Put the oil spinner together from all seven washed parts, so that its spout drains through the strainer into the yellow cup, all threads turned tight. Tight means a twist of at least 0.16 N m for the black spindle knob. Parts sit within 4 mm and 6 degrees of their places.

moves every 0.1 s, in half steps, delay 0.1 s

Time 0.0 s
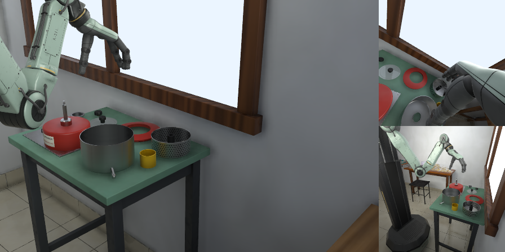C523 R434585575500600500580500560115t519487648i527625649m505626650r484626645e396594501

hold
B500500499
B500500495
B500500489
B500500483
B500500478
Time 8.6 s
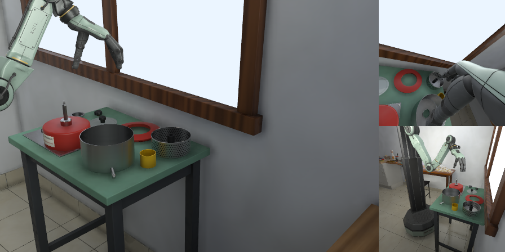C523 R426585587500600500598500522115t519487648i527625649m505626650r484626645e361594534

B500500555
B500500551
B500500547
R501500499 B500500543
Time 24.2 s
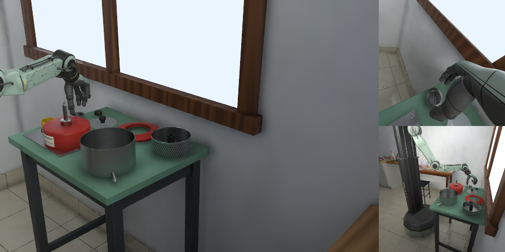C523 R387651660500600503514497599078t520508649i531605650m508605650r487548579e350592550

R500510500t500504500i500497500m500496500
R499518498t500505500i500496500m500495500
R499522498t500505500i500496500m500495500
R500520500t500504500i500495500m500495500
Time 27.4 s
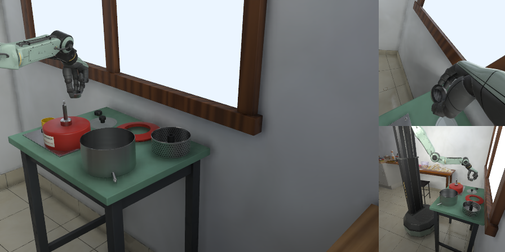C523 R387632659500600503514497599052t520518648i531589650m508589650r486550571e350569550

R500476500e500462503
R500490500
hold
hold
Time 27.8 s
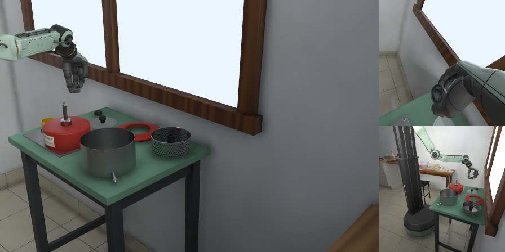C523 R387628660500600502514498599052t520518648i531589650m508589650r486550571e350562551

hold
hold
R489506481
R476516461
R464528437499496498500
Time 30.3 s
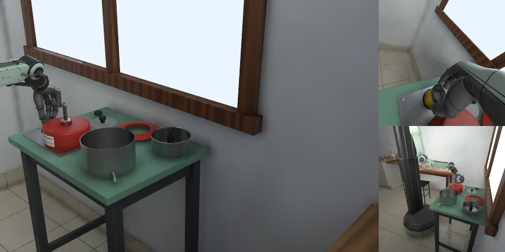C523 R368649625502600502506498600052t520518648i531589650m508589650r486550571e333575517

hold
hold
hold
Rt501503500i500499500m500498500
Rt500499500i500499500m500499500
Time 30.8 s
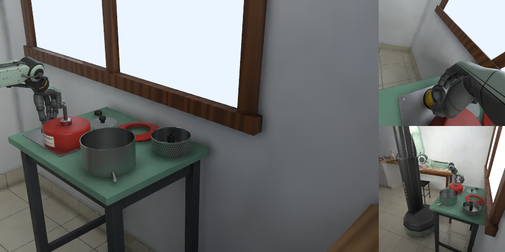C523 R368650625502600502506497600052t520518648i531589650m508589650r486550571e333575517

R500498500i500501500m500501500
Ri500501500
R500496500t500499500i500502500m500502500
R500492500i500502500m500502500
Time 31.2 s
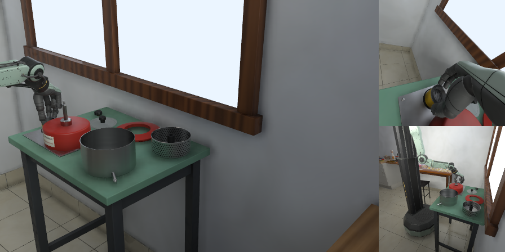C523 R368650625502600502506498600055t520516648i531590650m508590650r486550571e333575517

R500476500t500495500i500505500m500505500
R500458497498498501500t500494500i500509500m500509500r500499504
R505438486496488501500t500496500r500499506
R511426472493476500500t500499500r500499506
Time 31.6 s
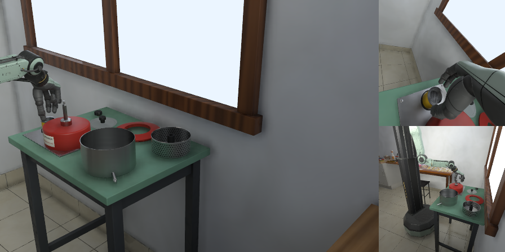C523 R368643624502600502505498600066t520512648i531597650m508597650r487550573e333575516

R519434449487462500500t500501500r500499504
R527450428483450500500r500499503
R531464420480444500500t500501500
R531472420480442497500
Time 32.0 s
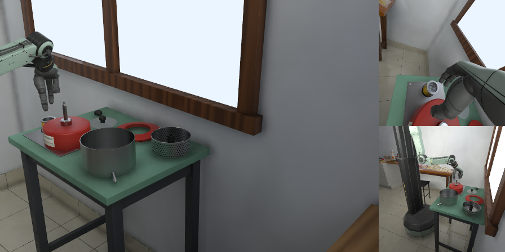C523 R373630612504600493474507596069t520512648i531599650m508599650r487548579e335575516

R533480423479444495500
R539486424480444493500
R551492425480444490500
R563498424483446490500
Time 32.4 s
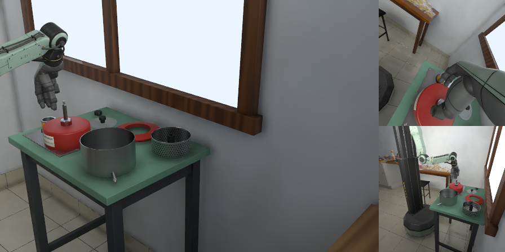C523 R380626597513598485442520579068t520512648i531599650m508599650r487548580e340574519

R579506425487456492500
R587514426490470493500
R590518436494484495500
R587522446
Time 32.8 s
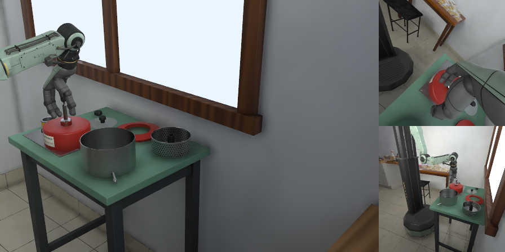C523 R400627579525595483421531553068t520512648i531599650m508599650r487548580e347573521

R577522456
R564518465
R550514473
R536510481
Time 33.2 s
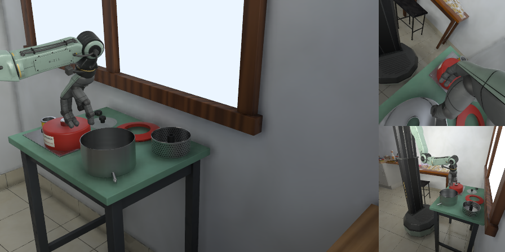C523 R416631571526595482421531552068t520512648i531599650m508599650r487548580e355570522

R517506490
hold
hold
R500500500
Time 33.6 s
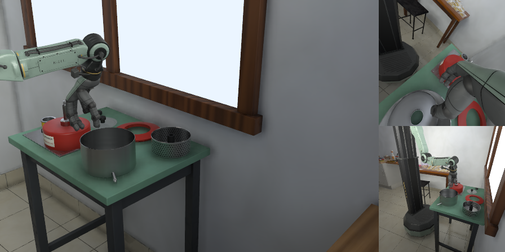C523 R419633569526595482421532552068t520512648i531599650m508599650r487548580e358569523

R500502500t500502500i500498500m500498500
R500516500t500506500i500495500m500495500
R500528500m500495500
R500524500t500505500i500495500m500495500
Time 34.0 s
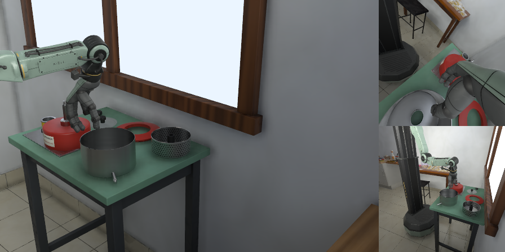C523 R419635569526595482421532552062t520515648i531596650m508596650r487548580e358569523

R500516500t500504500i500495500m500495500
R500512500t500504500i500495500m500495500
R500512500i500495500m500495500
R500512500t500504500i500495500m500495500
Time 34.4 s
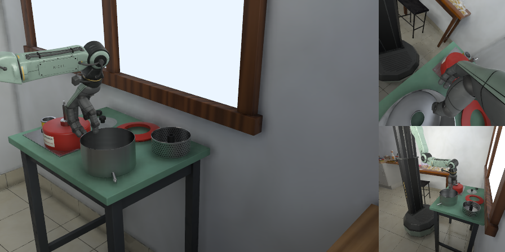C523 R419639569526595482421532552051t520520648i531591650m508590650r487548580e358569523

R500512500i500495500m500495500
R500512500t500504500i500495500m500495500
R500510500t500504500i500495500m500495500
R500508500t500504500i500495500m500495500
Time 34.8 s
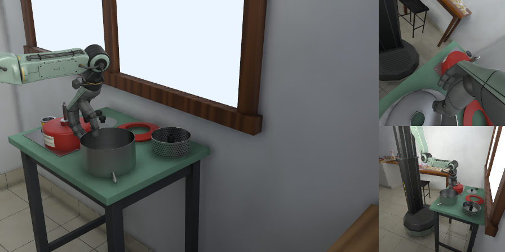C523 R420641569526595482421532552041t520524648i531584650m508584650r487548580e359569523

R500508500t499504500i500495500m500495500
R500508500t499504500i500495500m500494500
R499506498t500504500i500495500m500495500
R500506500t500504500i500495500m500494500
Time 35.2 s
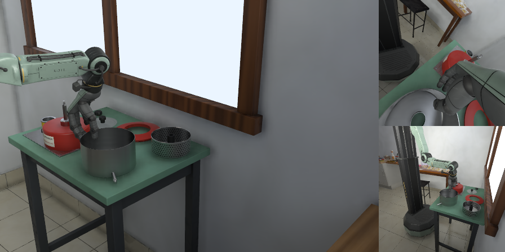C523 R420643569526595482421532552030t519529649i531578650m508578650r487548580e359569523

Rt500504500i500495500m500494500
R500502500t500504500i500495500m500494500
R498504501t500505500i500495500m500494500
Rt500505500i500494500m500494500
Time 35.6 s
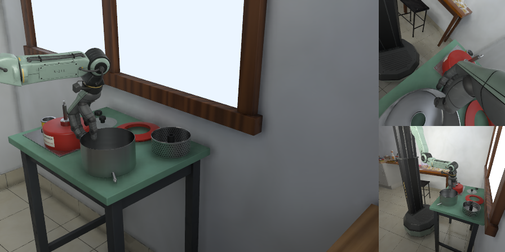C523 R420644569526595482421532552019t520533649i531572650m508571650r487548580e359569523

R500504500t500505500i500494500m500494500
Rt500505500i500494500m500494500
Rt500505500i500494500
Rt500505500m500499499
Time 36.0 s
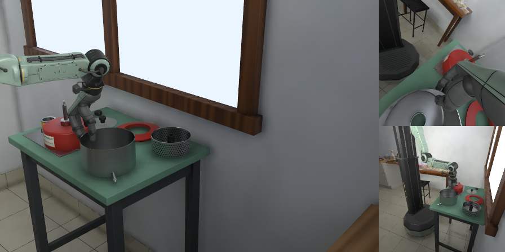C523 R419645569526595482421532552006t520539649i531565650m508564651r487548580e359569523

Rt500505500
Rt500505500
Rt500508497i499494498m500495498r500500499
Rt501516494i497490496m499491496r500500496
Rt502523490i496486494m499487494
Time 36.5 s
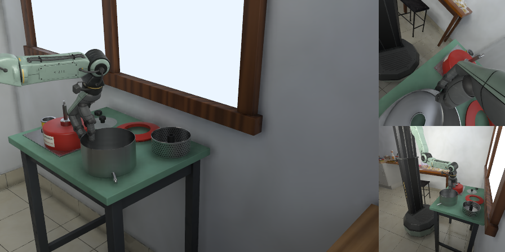C523 R420645569526595482421532552001t520543649i531563651m508563650r487548580e359569523

Rm499489495r500500496
R500498500t503523491r500500497
Ri497488495r500500497
Rr500501497
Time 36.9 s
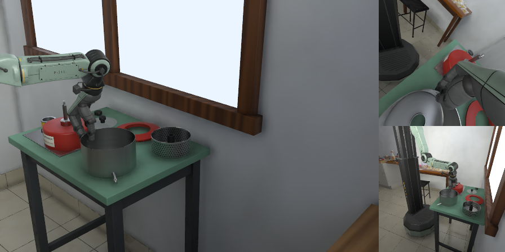C523 R419645569526595482421531552000t520544648i530561650m509561649r487548574e359569523

Rr500501497
hold
Rr500501497
R500496500
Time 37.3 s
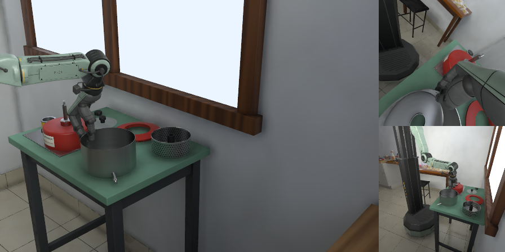C523 R419645569526595483421531552000t520544648i531561650m509561649r487549571e359569523

hold
Rr500501498
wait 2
R501476504499504498500
R501452512499510498500
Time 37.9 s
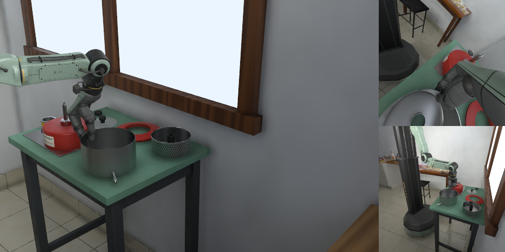C523 R419645569526595483421531552000t520544648i531561650m509561649r487551567e359569523

R503434530499528498500m497488494r500501500
R505424551499546498500
R508428561499556498500
R511438562499560498500
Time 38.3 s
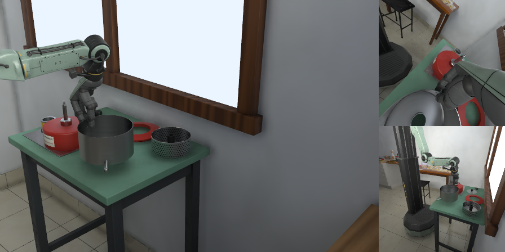C523 R420632575521595478433531567000t519544648i531561650m507561649r487552567e359569525

R516444555499562498500
R518448549499562498500
R522452541499562498500
R525452534499562498500
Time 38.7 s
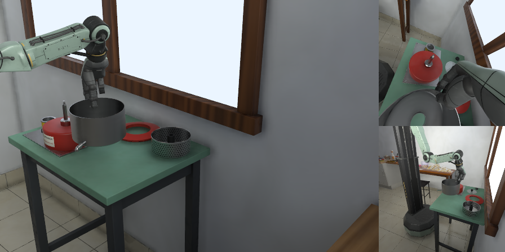C523 R422620587509595471470531590000t519544648i531561650m507561649r487552567e361567529

R524454529499562498500
R522458523497562500500
R521462519497562500500
R518464514499562498500
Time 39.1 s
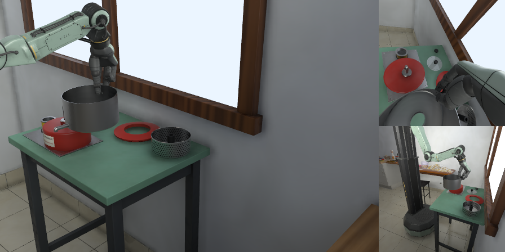C523 R427610594495595470515531594000t519544648i531561650m507561649r487552567e363565531

R513468510499562498500
R508472507498562501500
R502474503498562501500
R497476502498562501500
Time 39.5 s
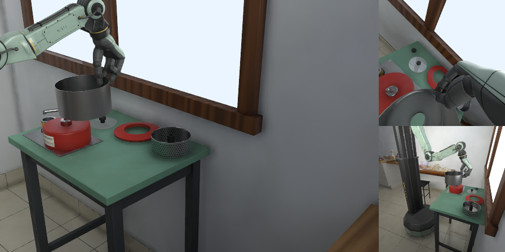C523 R429604597483595475552530580000t519544648i531561650m507561649r487552567e363565533

R488482501498562501500
R483486500497562502500
R473492500497562502500
R464496502498560501500
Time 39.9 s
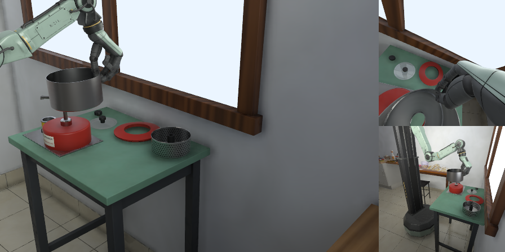C523 R427600598473595488586530542000t519544648i531561650m507561649r487552567e359566533

R460500507498554501500
R460502510500546503500
R463504510498532504500
R473504510498522504500
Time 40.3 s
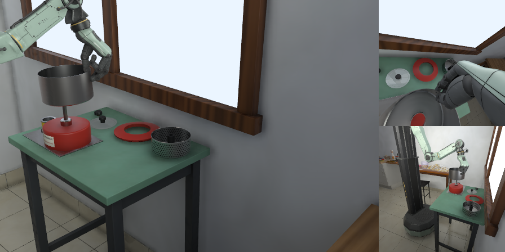C523 R418600599471596500596529504000t519544648i531561650m507561649r487552567e353568534

R488500507
hold
hold
R499502498502498506500
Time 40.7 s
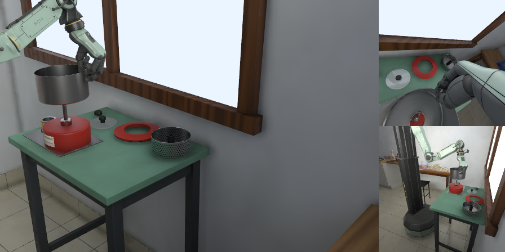C523 R415601601470596502595530494000t519544648i531561650m507561649r487552567e352568535

R498512501503498508500
R500530500503496508500
R504544499505496506500
R504550499504498505500
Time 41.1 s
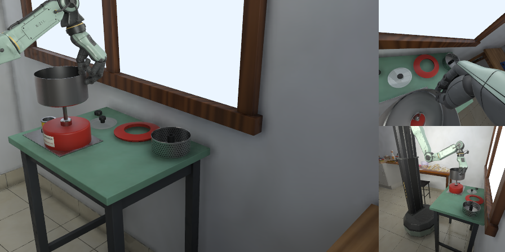C523 R414603601468595503595532496000t519544648i531561650m507561649r487552567e352569534

R502552499
R499546498t502523492
R497536500
R500526500
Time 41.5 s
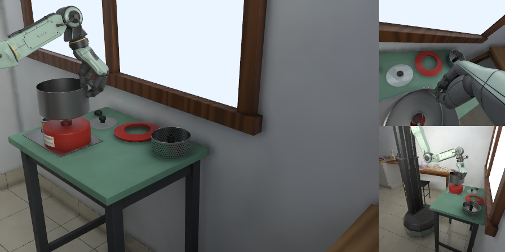C523 R415615601466594503594534498000t519544648i531561650m507561649r487552567e351570531

R500518500
hold
R499500498
hold
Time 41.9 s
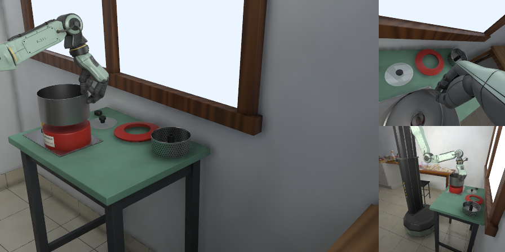C523 R415621601466594503594534498000t519544648i531561650m507561650r487552567e350570531

hold
R502502499500502503500
R500508497498502504500
R499512498
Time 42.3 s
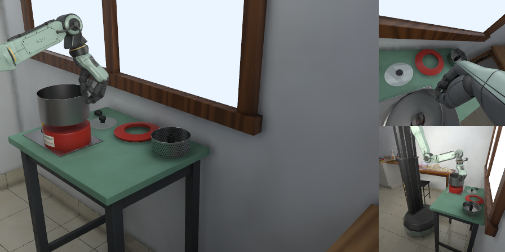C523 R415621601466594503594534497000t519544648i531561650m507561650r487552567e350570531

R500512500
R500514500
R500514500
R500512500
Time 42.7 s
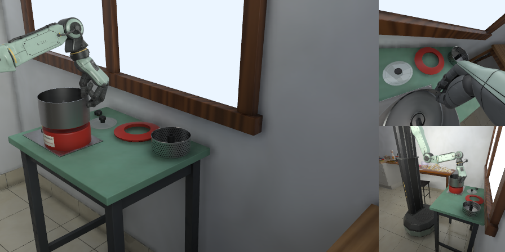C523 R415625601466594503594534497000t519544648i531561650m507561650r487552567e350570531

R499510498
R499508498
R500504500
hold
